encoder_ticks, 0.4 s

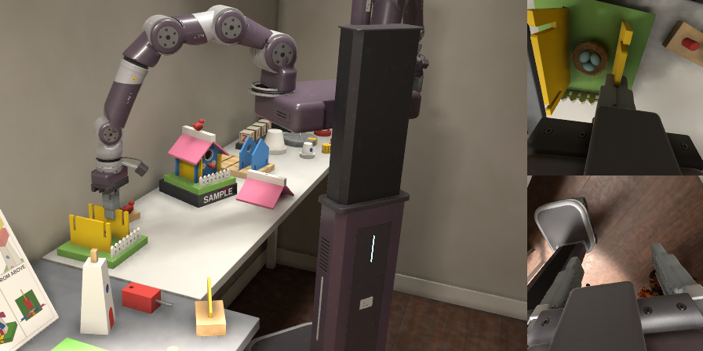R joints 62 11 24 125 0 20 -62, 191 -435 295, 1 -1 -100, 0 -100 1, 94. L joints 85 64 22 70 1 24 -46, 103 634 87, 0 0 -100, 62 -78 0, 5. Torso joints 852. Base. Camera -1333 1049 734, 80 -49 -34, -51 -86 4
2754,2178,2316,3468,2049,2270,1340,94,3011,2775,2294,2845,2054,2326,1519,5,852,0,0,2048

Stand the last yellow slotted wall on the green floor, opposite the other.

2754,2178,2316,3468,2049,2270,1340,94,3011,2774,2294,2846,2054,2326,1518,26,852,0,0,2048
